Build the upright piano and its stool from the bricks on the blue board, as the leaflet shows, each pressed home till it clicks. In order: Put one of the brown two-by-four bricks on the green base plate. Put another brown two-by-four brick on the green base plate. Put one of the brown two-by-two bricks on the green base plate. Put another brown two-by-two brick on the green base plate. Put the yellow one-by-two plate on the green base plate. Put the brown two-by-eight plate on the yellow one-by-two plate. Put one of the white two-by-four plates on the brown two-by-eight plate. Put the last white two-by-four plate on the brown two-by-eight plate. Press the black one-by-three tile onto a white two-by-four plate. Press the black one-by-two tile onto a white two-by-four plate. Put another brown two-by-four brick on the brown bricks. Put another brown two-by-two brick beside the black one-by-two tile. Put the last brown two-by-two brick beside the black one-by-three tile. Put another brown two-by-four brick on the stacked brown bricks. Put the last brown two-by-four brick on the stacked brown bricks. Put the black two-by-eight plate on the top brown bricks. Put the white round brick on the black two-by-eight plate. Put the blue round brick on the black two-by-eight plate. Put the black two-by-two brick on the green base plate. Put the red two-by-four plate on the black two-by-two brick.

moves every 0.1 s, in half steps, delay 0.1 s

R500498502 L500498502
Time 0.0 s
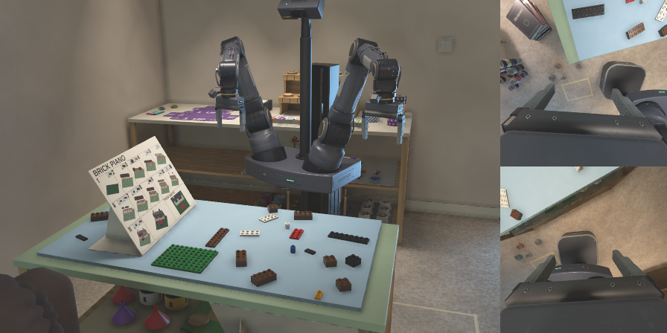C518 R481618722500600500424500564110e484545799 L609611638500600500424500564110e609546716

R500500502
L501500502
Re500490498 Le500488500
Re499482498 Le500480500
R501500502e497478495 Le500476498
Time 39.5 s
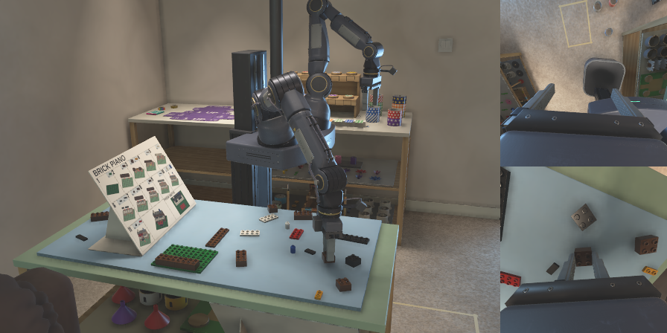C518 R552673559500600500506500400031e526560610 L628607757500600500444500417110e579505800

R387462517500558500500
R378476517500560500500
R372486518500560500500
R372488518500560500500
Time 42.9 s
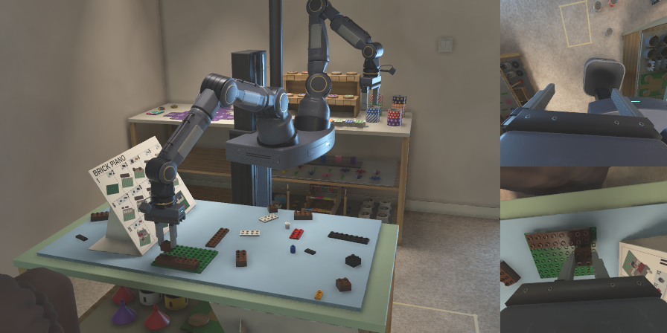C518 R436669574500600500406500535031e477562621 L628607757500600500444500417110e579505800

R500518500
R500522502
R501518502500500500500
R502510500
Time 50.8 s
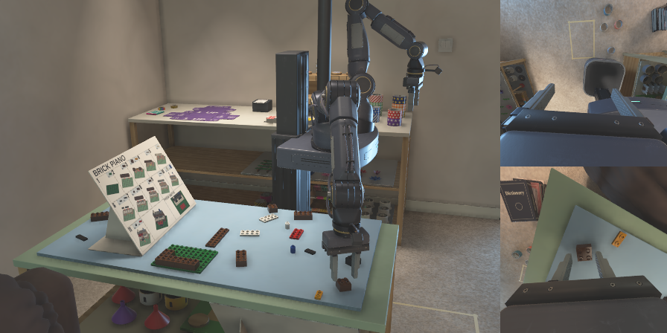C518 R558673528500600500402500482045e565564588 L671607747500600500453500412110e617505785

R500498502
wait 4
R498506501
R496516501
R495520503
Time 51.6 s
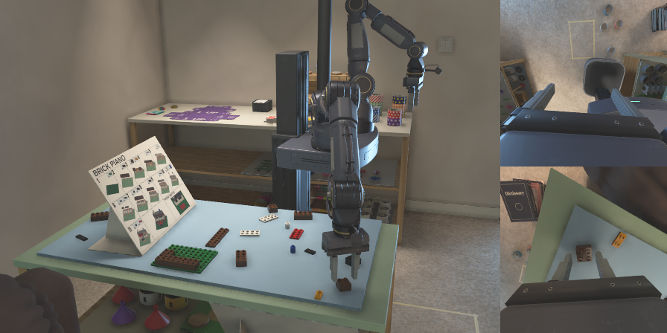C518 R558674528500600500402500482045e565565588 L671607748500600500453500412110e617505785

R499518504
R500510502
hold
hold
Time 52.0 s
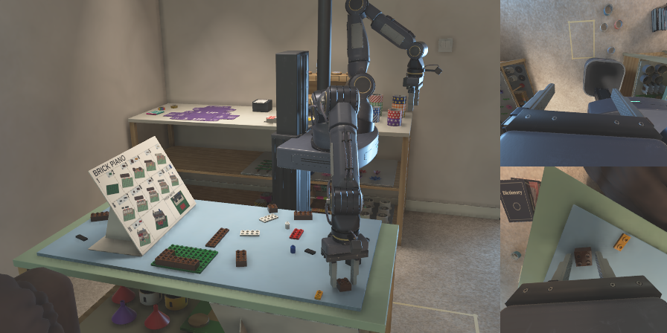C518 R558677528500600500402500482045e564568587 L671607747500600500453500412110e617505785

R499498504500500500475
hold
hold
hold
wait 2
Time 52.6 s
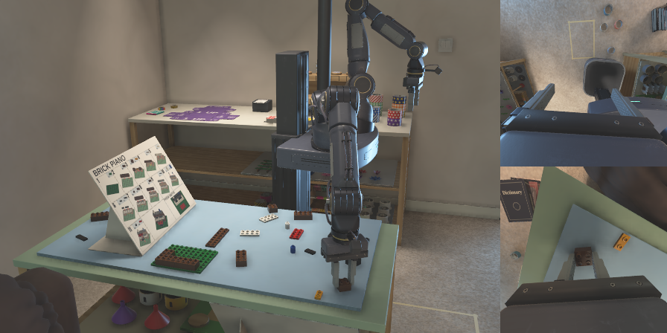C518 R557678528500600500402500482031e564568587 L671607747500600500453500412110e617505785

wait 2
R493474504500502500500
R479450509500506500500
R447440522500510500500
R413444536500516500500
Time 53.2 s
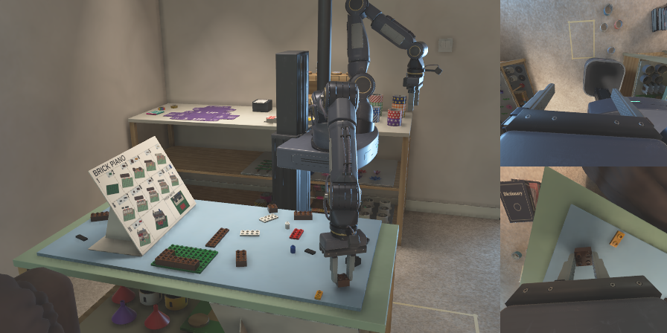C518 R556673528500600500401500484031e563564588 L671607747500600500453500412110e617505785

R392460545500518500500
R385474548500518500500
R379484548500518500500
R379488548500518500500
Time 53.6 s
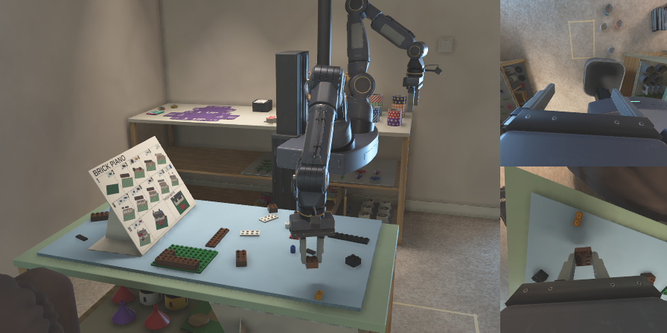C518 R538665536500600500400500494031e553554593 L671607748500600500453500412110e617505785

R381488549500518500500
R381488549500518500500
R383490547500518500500
R381490549500518500500
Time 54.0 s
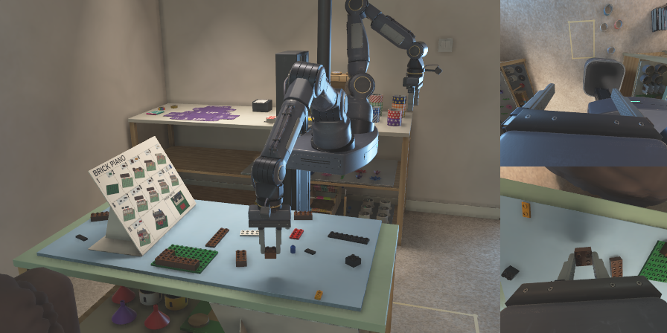C518 R511662546500600500400500508031e540552597 L671607748500600500453500412110e617505785

R379490548500518500500
R381492549500518500500
R385496548500516502500
R385504548500516502500
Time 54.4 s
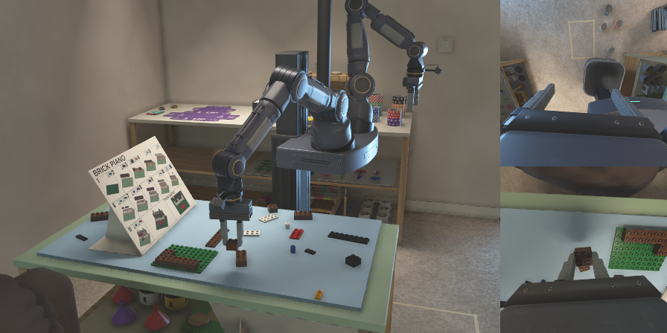C518 R482660557501600500403501523031e527557602 L671607748500600500453500412110e617505785

R406520539500516500500
R426534531500514500500
R459536517
R486532507
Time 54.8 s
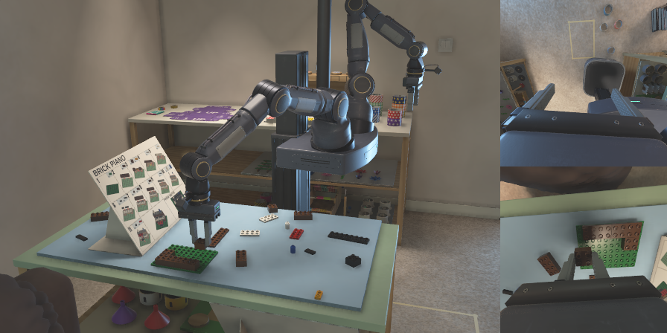C518 R462663565501600500406501533031e515569607 L671607748500600500453500412110e617505785

R500520502
hold
hold
hold
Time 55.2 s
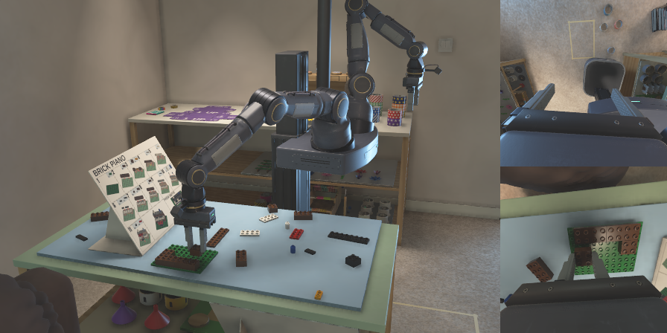C518 R459669566501600500406500535031e513573608 L671607748500600500453500412110e617505785

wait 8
R500504500500502500500
R499512498
R499518498
R500520500
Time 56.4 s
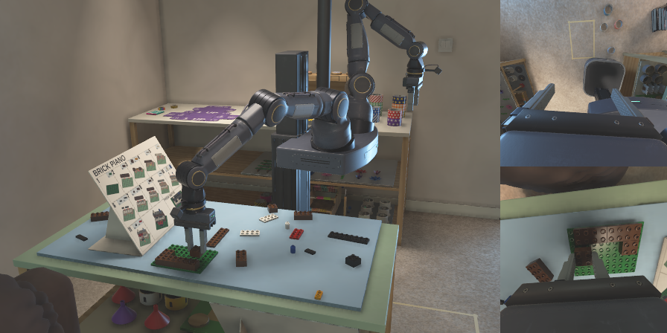C518 R459670566501600500407500536031e513575607 L671607748500600500453500412110e617505785

R501518502
R500512500
R500508500
R500504500
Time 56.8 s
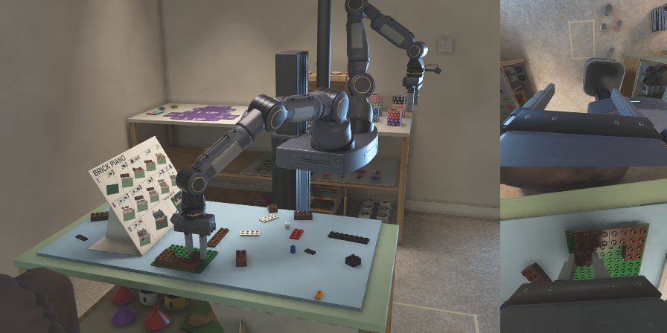C518 R458674566501600500407500536031e513578607 L671607748500600500453500412110e617505785

R500502500
hold
hold
R502506500
R502514500
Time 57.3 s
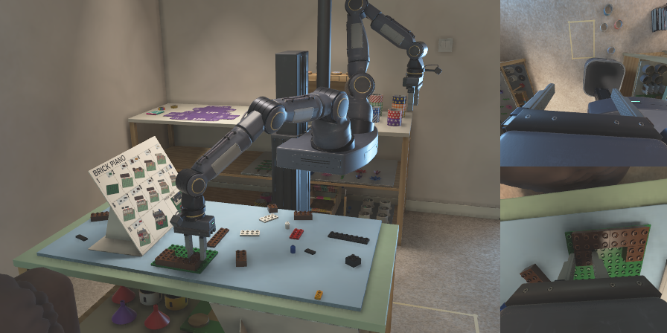C518 R458675565501600500407500535031e513580607 L671607748500600500453500412110e617505785

R502516500
R502516500
hold
R502516500
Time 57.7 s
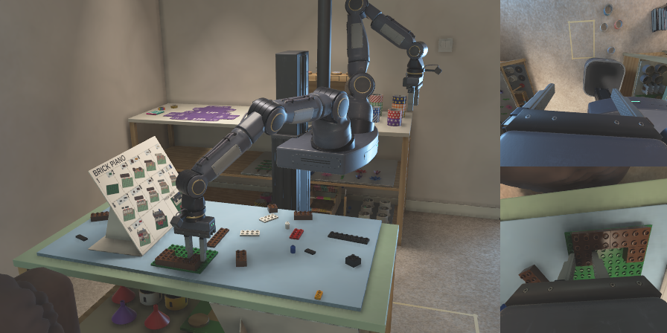C518 R458676565500600500406500535031e512581607 L671607748500600500453500412110e617505785

hold
hold
R502506500500500500510
R502500500500500500507
R501498502
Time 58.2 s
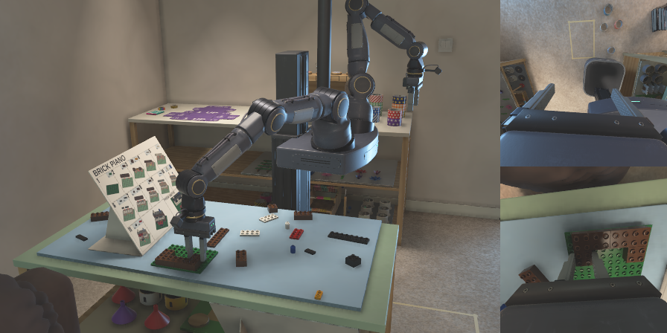C518 R458676565500600500406500535031e512581607 L671607748500600500453500412110e617505785

hold
hold
hold
hold
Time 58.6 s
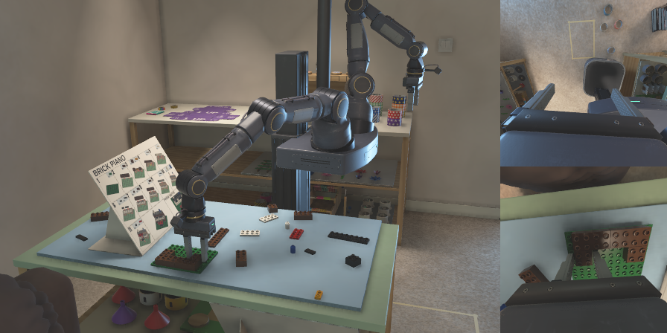C518 R458676565501600501406500535038e512580607 L671607748500600500453500412110e617505785

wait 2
R502474500
R507452496500496500500
R529438482500480500500
R557440471500462500493
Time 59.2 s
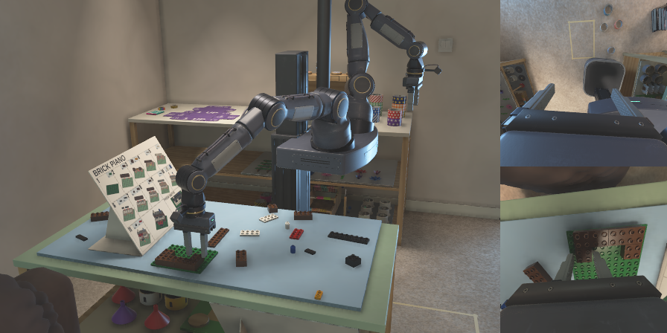C518 R459671565500600500406500535038e513576607 L671607748500600500453500412110e617505785

R583454455500450500500
R600476446500446500500
R607492442500444500500
R607500442500444500500
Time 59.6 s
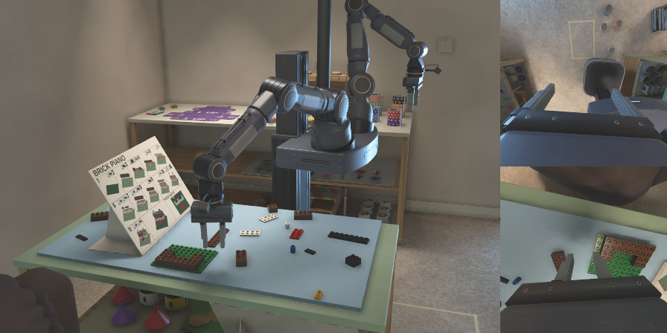C518 R475662556500600500400500502038e522563603 L671607748500600500453500412110e617505785

R603504443500444500500
R605504442500444500500
R603504443500446500500
R605504443500446500500
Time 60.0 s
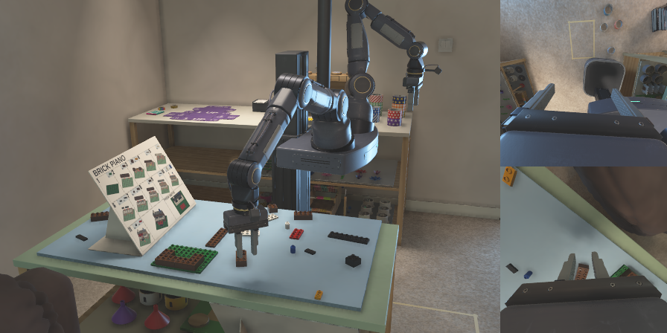C518 R498663543500600501408500460031e533560597 L671607748500600500453500412110e617505785

R605506442498444500500
R605508443498444500500
R602512445500446500500
R595520447500448500500
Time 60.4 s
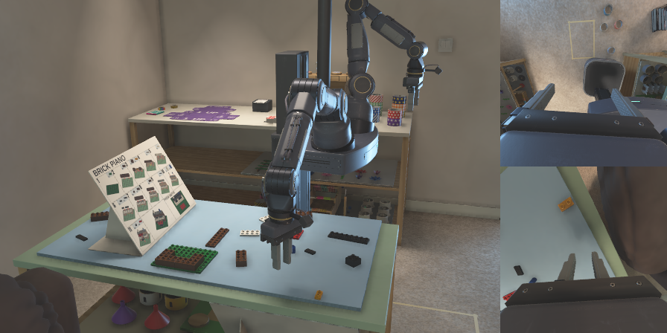C518 R520665530500600500433500426031e543563592 L671607748500600500453500412110e617505785

R579532456500456500500
R557540469500466500500
R531540485499480498500
R512532495
